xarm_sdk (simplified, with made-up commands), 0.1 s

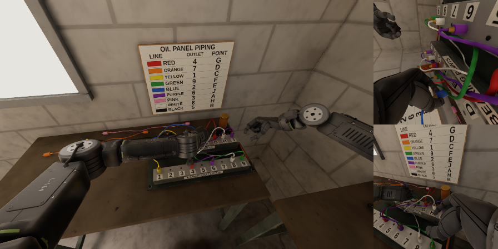R 509 -250 177, -24 61 -75, 96 24 -12, 17, tips 12 19 104, 13 60 105, 6 37 62, -8 34 55, -18 33 50. L 575 -46 100, 72 27 -64, -35 94 0, 5, tips 13 -27 104, 13 -52 105, 5 -37 56, -8 -35 50, -18 -34 46. Base. Head 0 42. Camera 138 -2 569, 74 0 -67, 0 -100 0
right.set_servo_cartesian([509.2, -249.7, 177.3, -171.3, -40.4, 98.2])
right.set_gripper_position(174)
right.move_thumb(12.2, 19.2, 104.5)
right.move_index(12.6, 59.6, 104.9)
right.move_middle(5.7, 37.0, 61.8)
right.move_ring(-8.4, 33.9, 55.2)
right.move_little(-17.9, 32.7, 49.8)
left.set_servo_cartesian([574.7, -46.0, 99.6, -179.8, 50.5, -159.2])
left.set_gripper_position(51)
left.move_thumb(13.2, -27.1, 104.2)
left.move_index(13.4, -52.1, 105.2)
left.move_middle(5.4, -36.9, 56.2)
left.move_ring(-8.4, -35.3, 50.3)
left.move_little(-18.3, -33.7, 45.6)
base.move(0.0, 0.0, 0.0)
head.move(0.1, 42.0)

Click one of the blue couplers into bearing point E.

right.set_servo_cartesian([509.1, -249.6, 177.4, -171.3, -40.4, 98.2])
right.set_gripper_position(179)
right.move_thumb(12.2, 19.3, 104.5)
right.move_index(12.5, 59.7, 104.9)
right.move_middle(5.7, 37.0, 61.9)
right.move_ring(-8.4, 34.0, 55.2)
right.move_little(-17.4, 32.7, 49.1)
left.set_servo_cartesian([577.2, -45.9, 92.4, -180.4, 50.8, -159.7])
left.set_gripper_position(0)
left.move_thumb(13.3, -31.8, 103.0)
left.move_index(13.4, -48.0, 104.0)
left.move_middle(5.4, -37.0, 55.9)
left.move_ring(-8.4, -35.4, 49.8)
left.move_little(-17.8, -33.7, 45.2)
